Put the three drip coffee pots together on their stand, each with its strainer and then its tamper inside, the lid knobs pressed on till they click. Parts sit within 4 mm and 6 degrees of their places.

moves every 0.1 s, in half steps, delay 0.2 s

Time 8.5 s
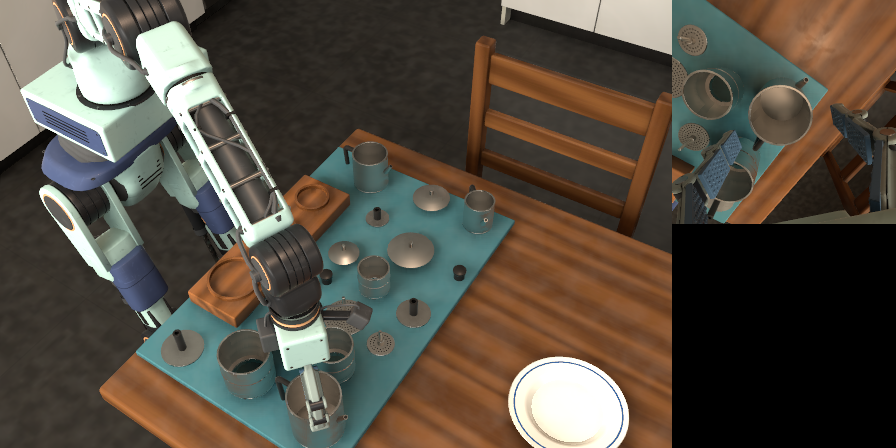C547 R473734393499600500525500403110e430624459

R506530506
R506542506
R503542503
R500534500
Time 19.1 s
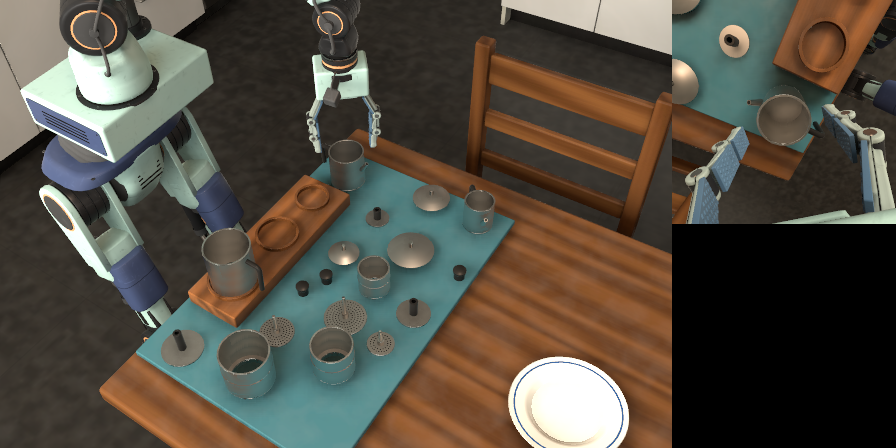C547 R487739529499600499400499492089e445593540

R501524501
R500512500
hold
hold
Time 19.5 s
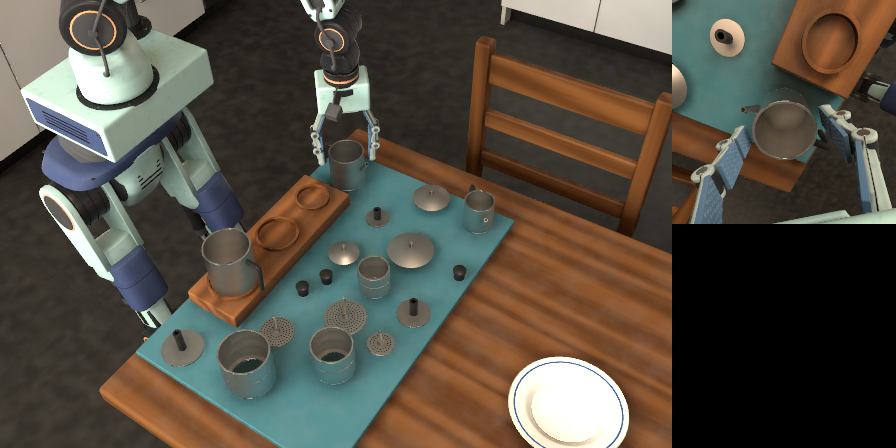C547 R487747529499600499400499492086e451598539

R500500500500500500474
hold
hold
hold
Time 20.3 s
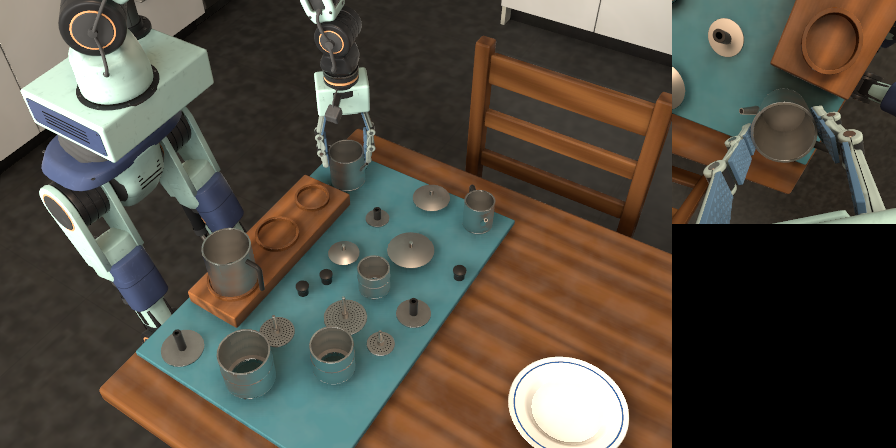C547 R487747529499600499400499492069e451598539

R500478500500494500500
R500458500500484500500
R499446501500460500500
R497444500500436500500
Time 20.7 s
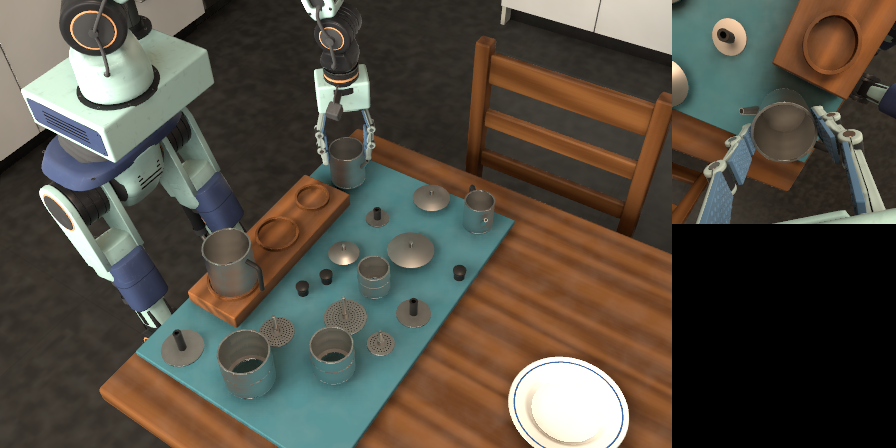C547 R487744529499600499401499488069e450597539

R490446493500424500500
R480452486500420500500
R472466474500418500500
R468480464500420500500
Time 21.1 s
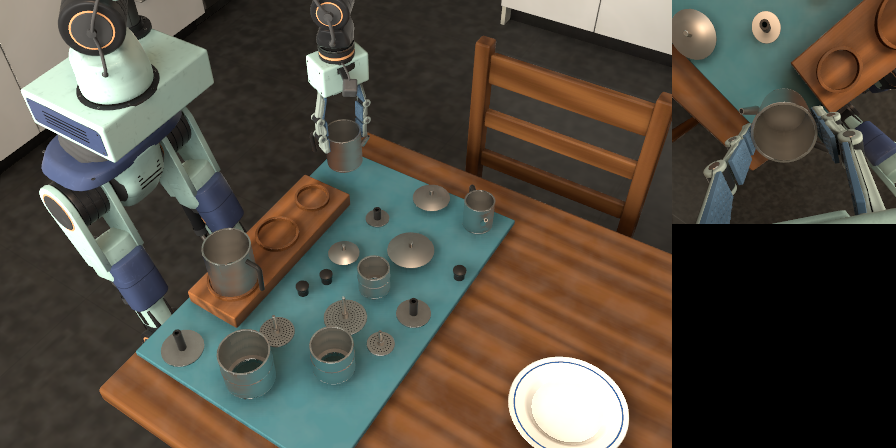C547 R485733528499600499418499443069e441589536

R468488461500418500500
R468494461500418500500
R468498461499420501500
R468502461499420501500
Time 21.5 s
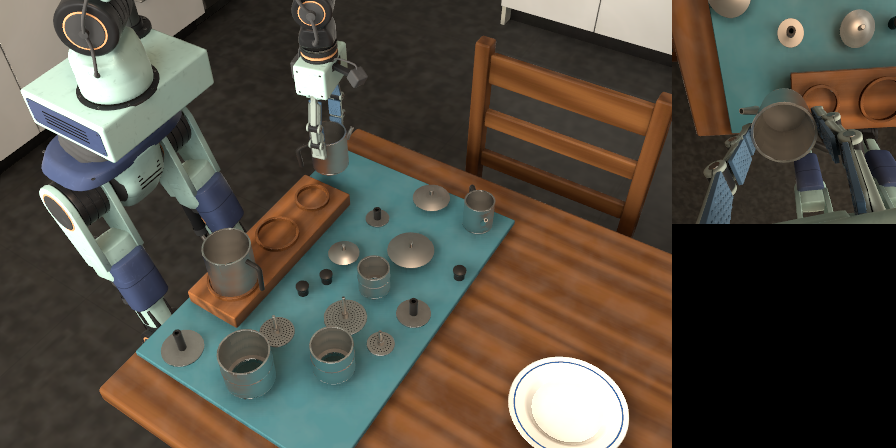C547 R478728521500600499468500405069e433583527

R469502463500418503500
R471502461501418501500
R469504460500418500500
R467504460500418500500
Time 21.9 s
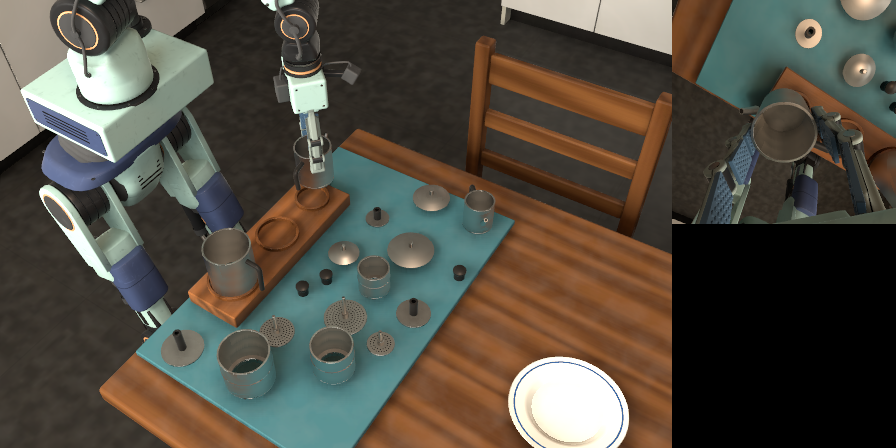C547 R471729513499600500529500404069e429582518

R467504460499418501500
R467504457499418501500
R464506454500418500500
R462506453500420500500
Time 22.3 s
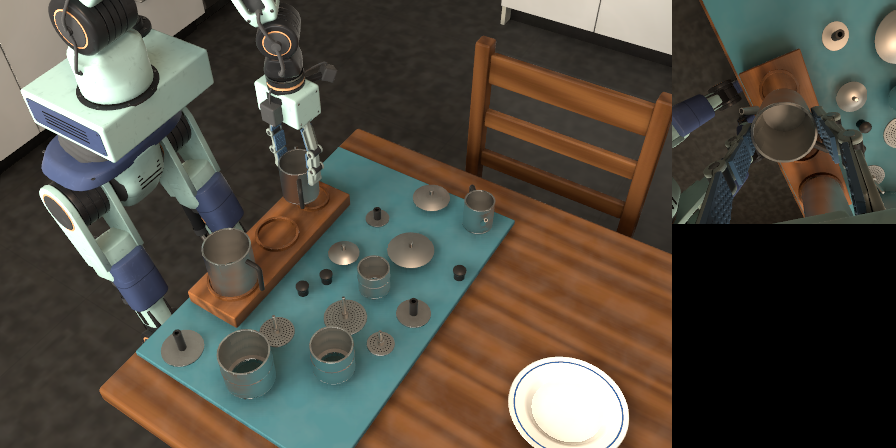C547 R464730504499600500580501440069e425582509

R462506456499428501500
R467504460499440501500
R473506470500456500500
R482508481500470500500
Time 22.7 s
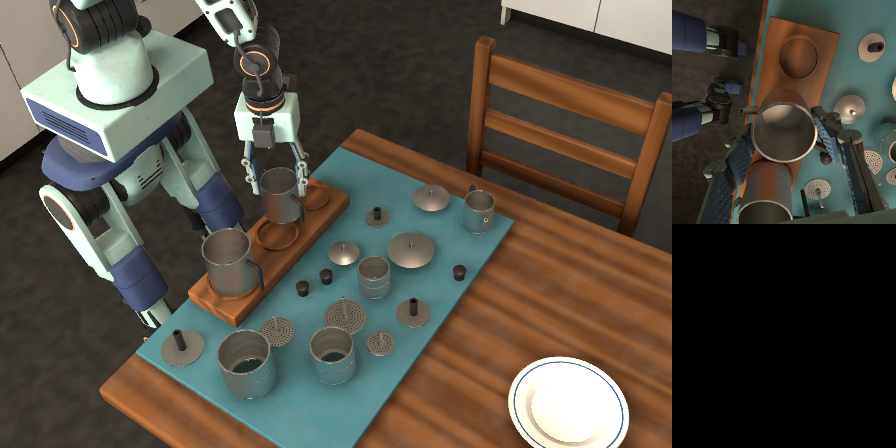C547 R456731494499600500600501493069e419582500

R492506491499484501500
hold
hold
hold
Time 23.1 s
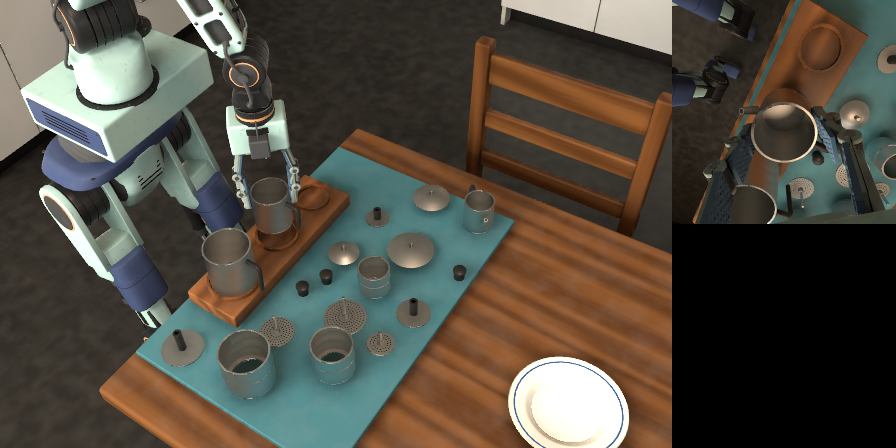C547 R453733491499600500599501513069e416583495

hold
R502508490
R504518482500498500500
R504522484
R503522494
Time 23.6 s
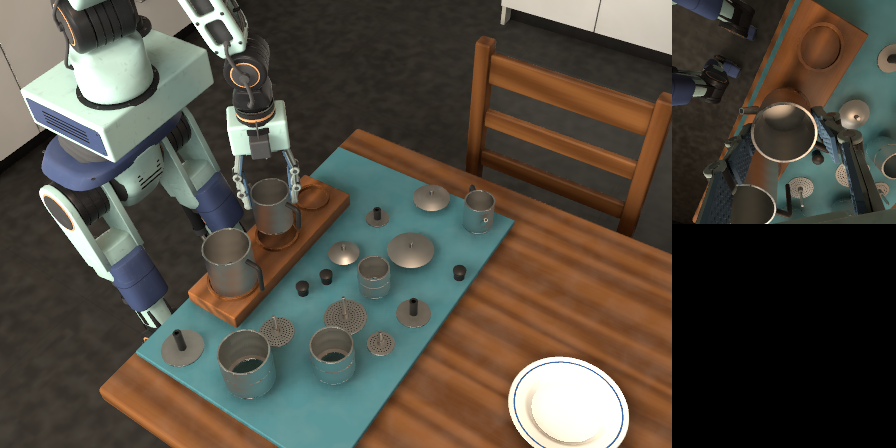C547 R453734490499600499599501512069e417583495

R501520501
R500516503
R499508501
hold
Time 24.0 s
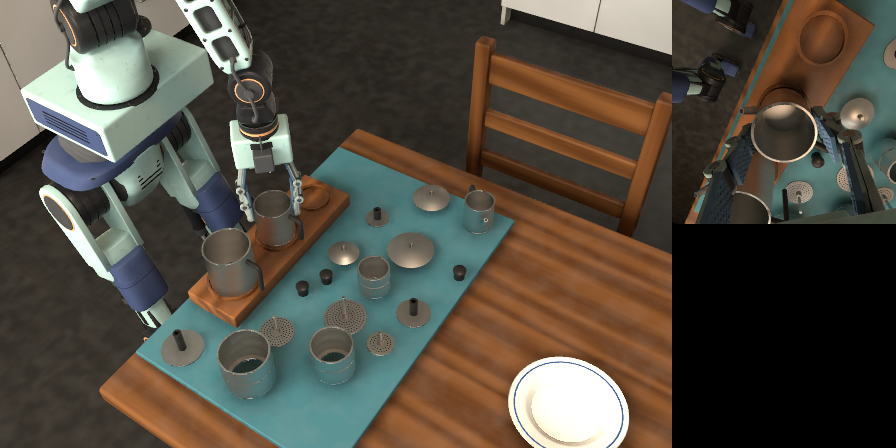C547 R454739488499600500599501513069e422587492

R500500500
hold
R500500500500500500513
hold
hold
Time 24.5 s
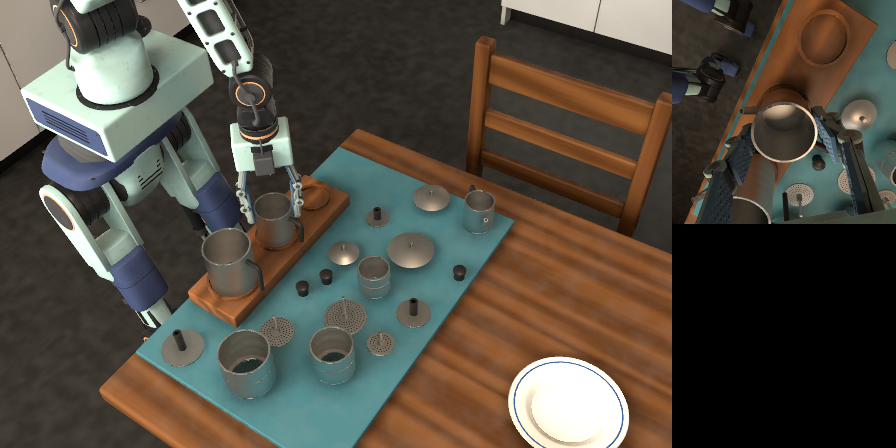C547 R453740488499600500599501513069e423587492

hold
hold
hold
R500480500
R501458501
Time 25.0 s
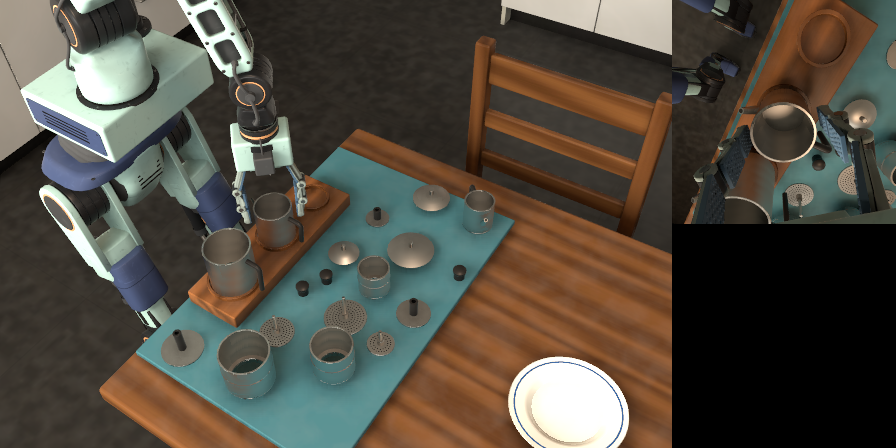C547 R453740488499600500599501513082e423587492

R508452503
R524458502
R557470503
R583482505501502499500
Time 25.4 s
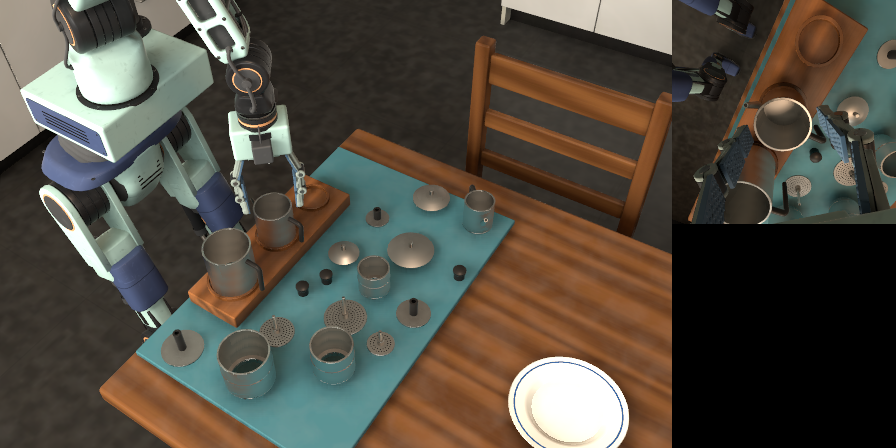C547 R454733488499600499599501513082e417584494

R602492507
R606498508
R606502508500502500500
R605506507
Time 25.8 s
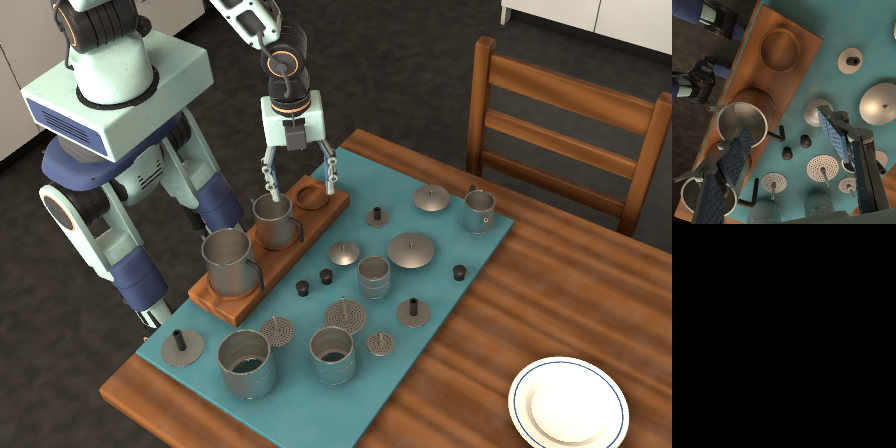C547 R471728489499600500599501513082e421586493

R607508507500502497500
R606510508500502497500
R606512508500502497500
R605514507500502497500
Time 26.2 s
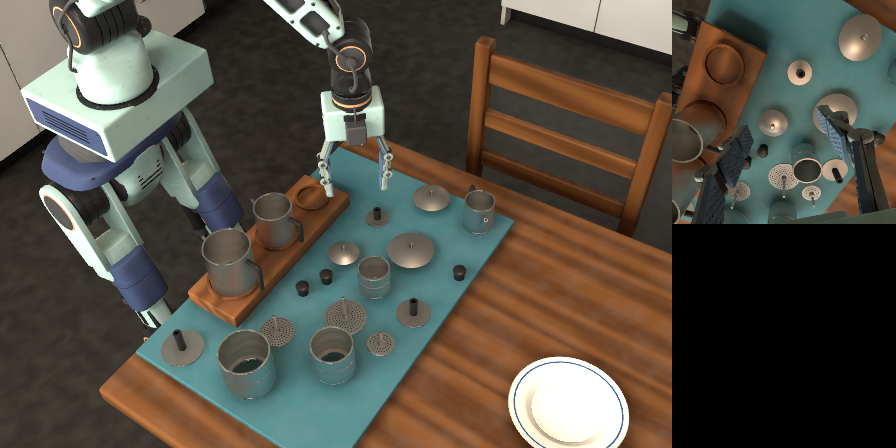C547 R495729491498600500599502511082e435595491

R605516504500502497500
R603516505
R605518507499502499500
R603518505
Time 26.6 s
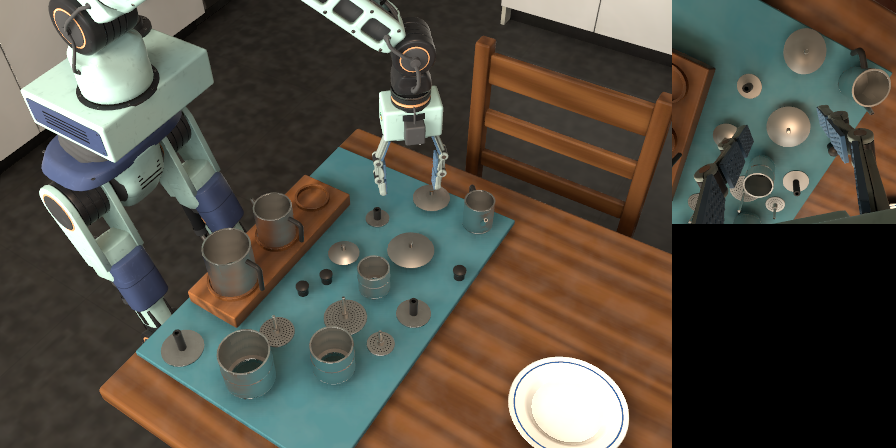C547 R518732493499600500599501510082e449608490

R590520504500502497500
R576518504
R555516502
R534514500
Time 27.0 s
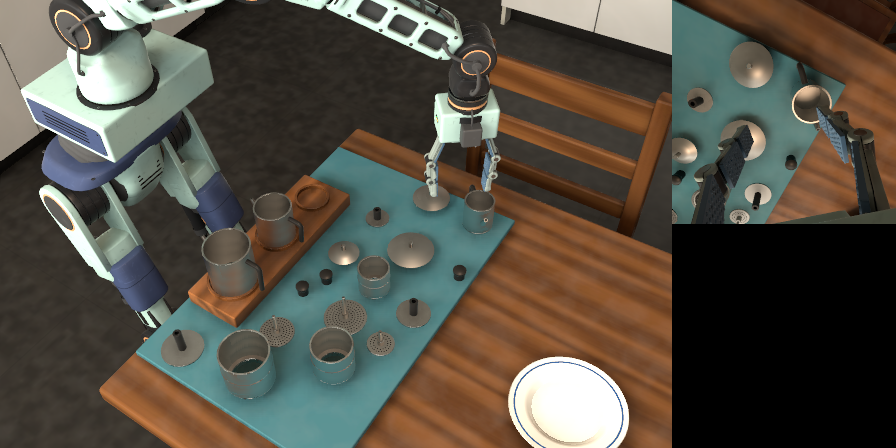C547 R540737494498600500600502509082e463626494

R516506499
hold
hold
R500500500
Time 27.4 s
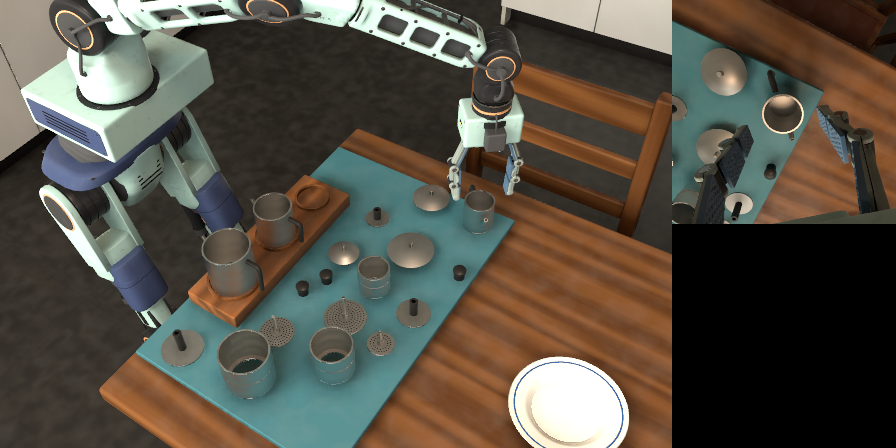C547 R548740495499600500600501509082e468635497

R500504500500500500490
R500514503
R500528506
R499538504
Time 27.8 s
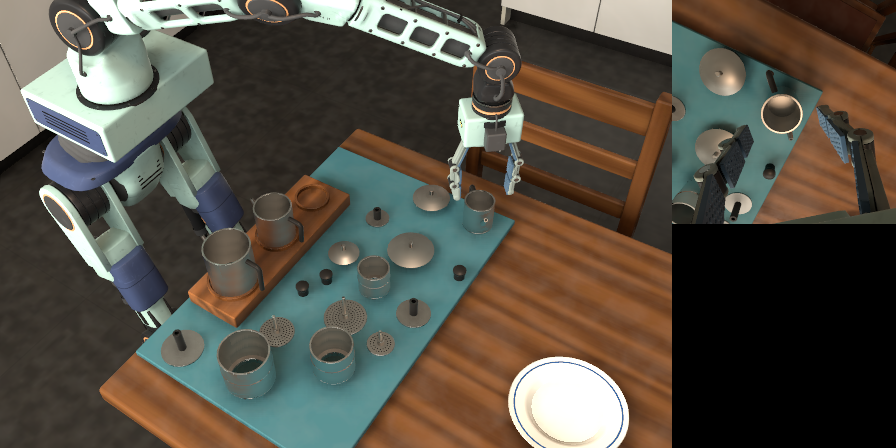C547 R548740495499600500600501509080e467635497

R499544501
R500538500
R501526499
R500512500
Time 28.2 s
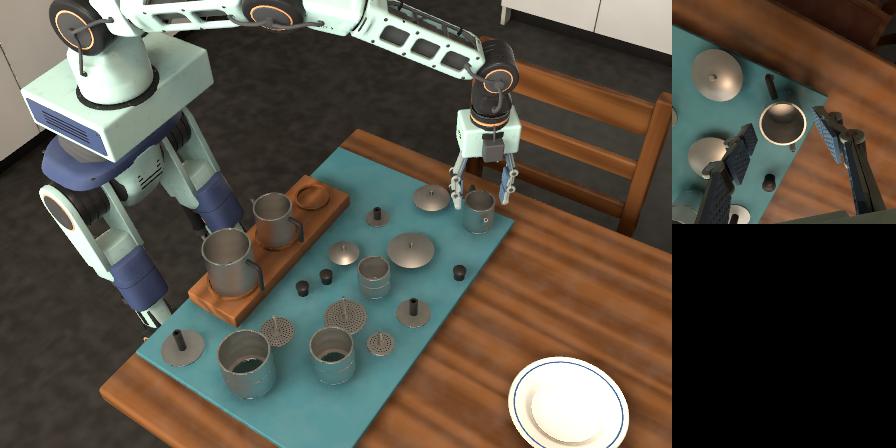C547 R548747496499600500600501509072e469639497

hold
hold
R500500500500500500474
hold
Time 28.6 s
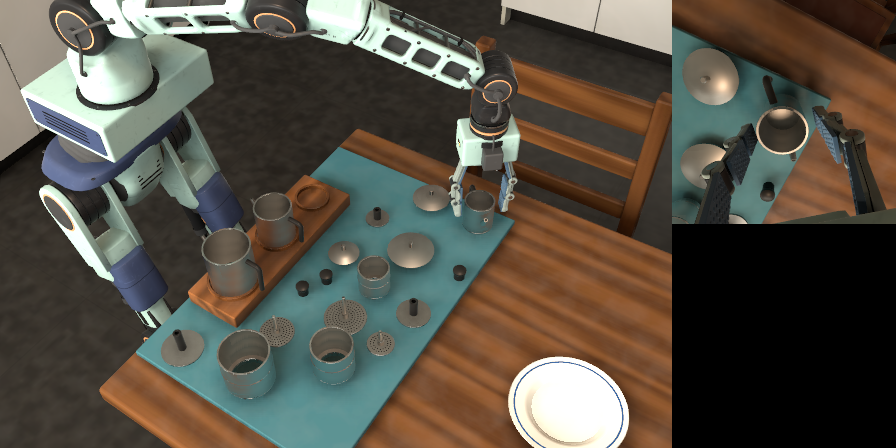C547 R548751496499600500600501509072e469641497

hold
hold
hold
hold
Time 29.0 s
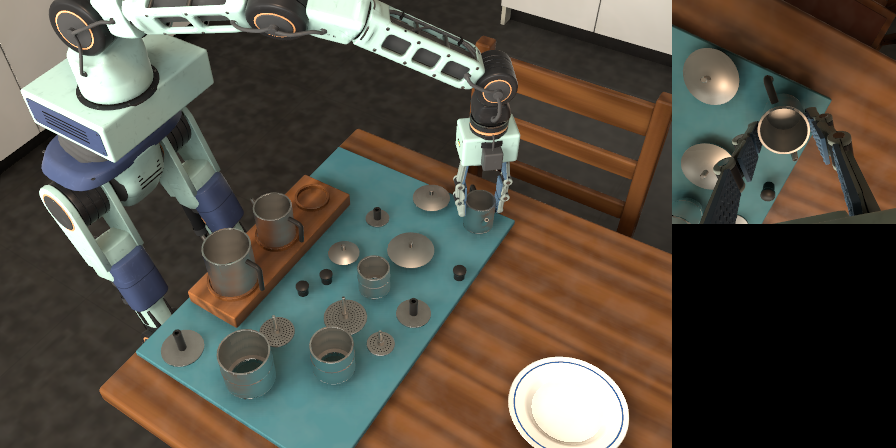C547 R548751496499600500600501509055e470641497

hold
hold
R496486501500502500500
R489474503500506500500
R465468507500520500500
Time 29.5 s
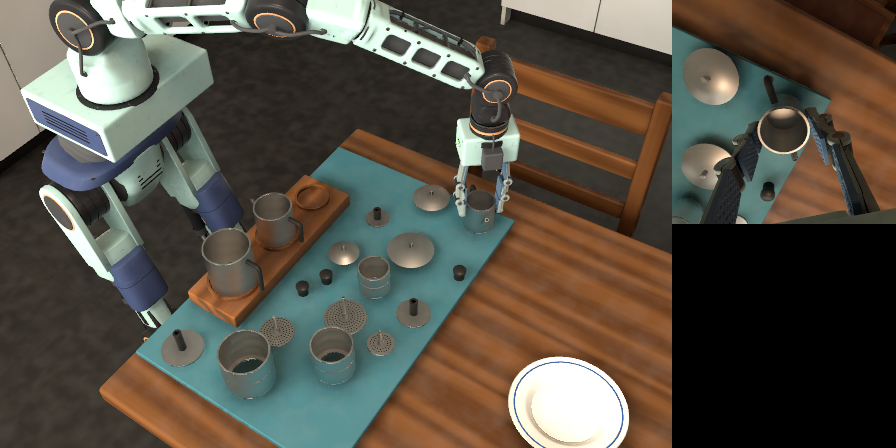C547 R548751496499600500600501509055e469641497

R439470512500540500500
R426472513500558500500
R422478515501570501500
R418482516503578503500
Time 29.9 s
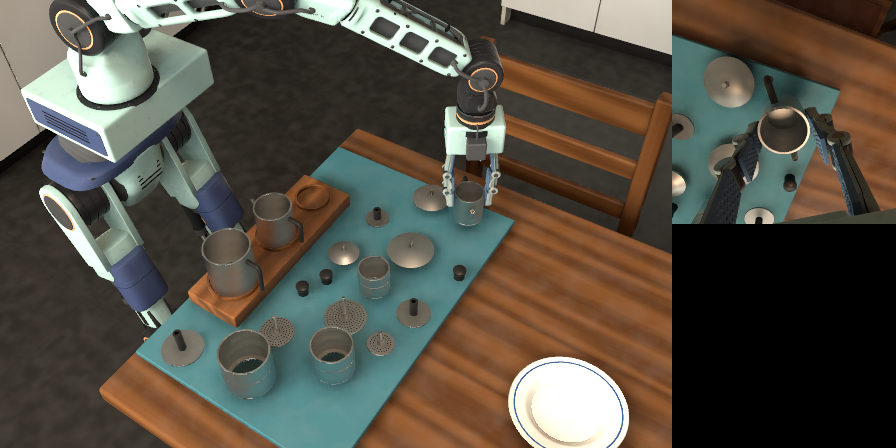C547 R541745497500600499600500492055e465629496

R415484516501580504500
R418484516500580503500
R419486517500582503500
R419488515500584503500
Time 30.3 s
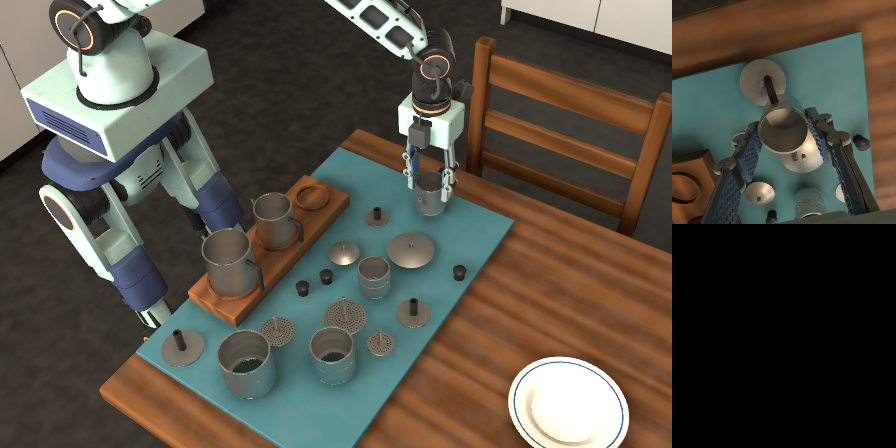C547 R522741500500600500579500439055e457611500

R421488513501582501500
R419488515501582501500e468454542
R416488515500580503500
R412490516500580503500
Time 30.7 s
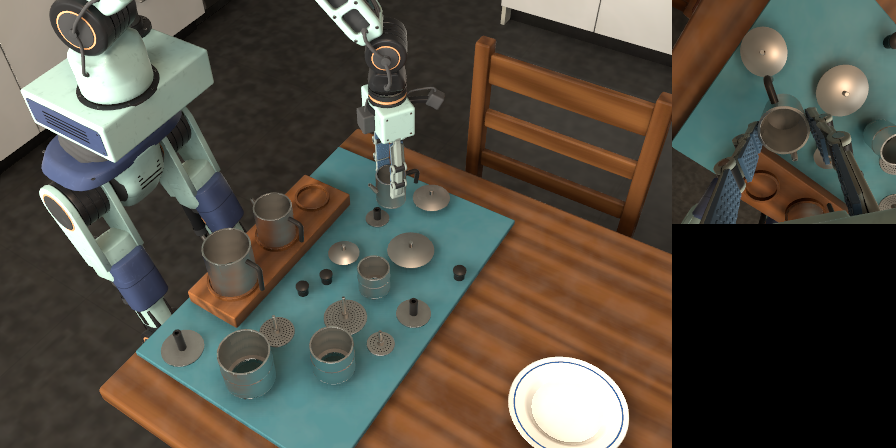C547 R504738503500600499527499404055e449599508

R408492517501580501500
R414494515501568501500
R426496513500554503500
R446502511500536503500
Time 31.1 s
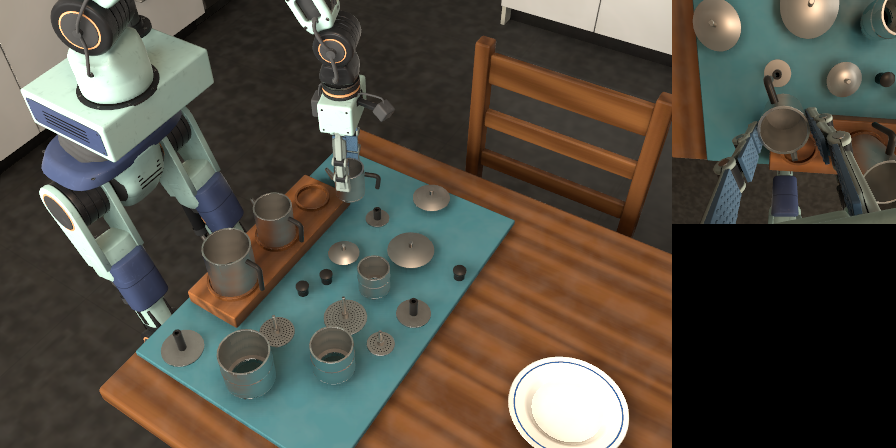C547 R485735506500600500466500406055e441590517

R466506505500520503500
R484504501501510501500
hold
hold
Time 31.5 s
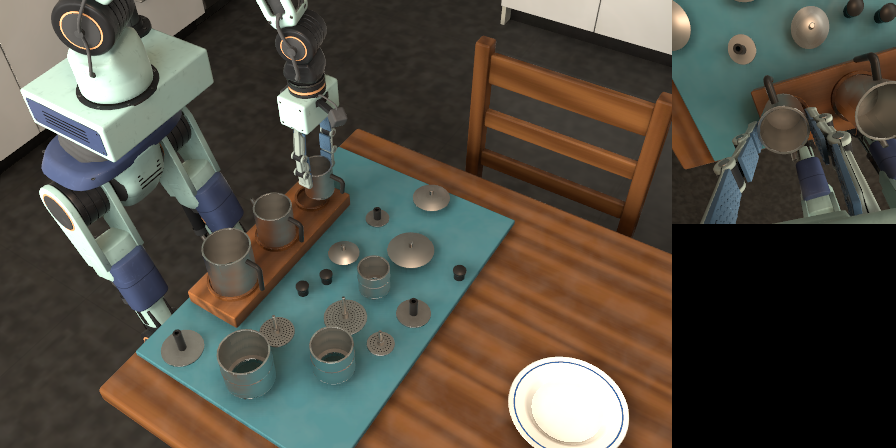C547 R472735508499600500440499420055e437586520

hold
hold
R489508506
R479518510
R483524508499502499500
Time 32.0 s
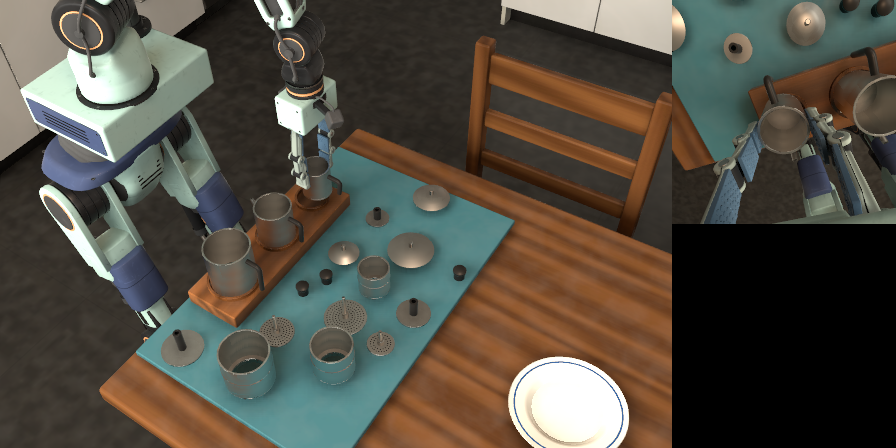C547 R472736508499600500438499421055e437586520

R494524503
R499524499
R501520499
hold
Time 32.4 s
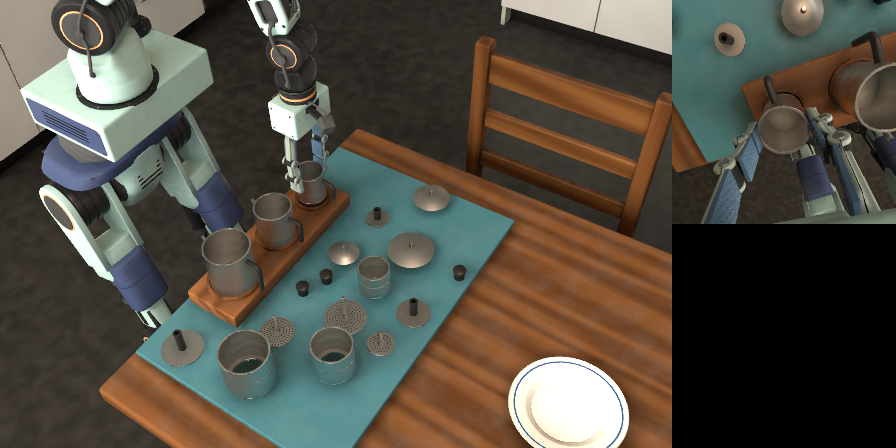C547 R469740510500600499438499422055e439588520

R500504500
hold
hold
R500504500500500500513
hold
